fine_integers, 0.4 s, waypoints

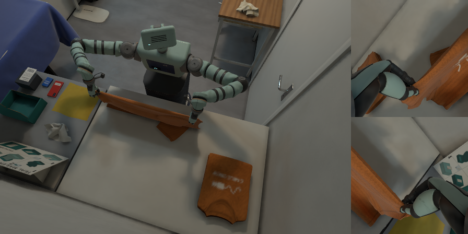R 438 -314 210, -38 0 -93, 93 0 -38, 0, tips 12 30 105, 18 41 105, 3 42 105. L 440 297 210, -38 0 -92, -92 0 38, 0, tips 13 -31 105, 18 -42 105, 3 -42 106. Base. Camera 950 333 1315, -40 -11 -91, -28 96 1
43836,-31413,21046,-20077,-20064,3930,0,1223,2970,10489,1813,4102,10517,269,4218,10536,44021,29744,21022,20006,-20086,-3927,0,1266,-3062,10500,1800,-4204,10547,299,-4184,10558,0,0,0

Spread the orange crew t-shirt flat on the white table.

46056,-31357,19352,-20039,-20018,4045,0,1894,7245,7698,1346,1232,8627,506,2734,9628,46293,29727,19349,19921,-19976,-4188,0,1942,-7312,7723,1383,-1407,8746,484,-2693,9656,17,-2,0
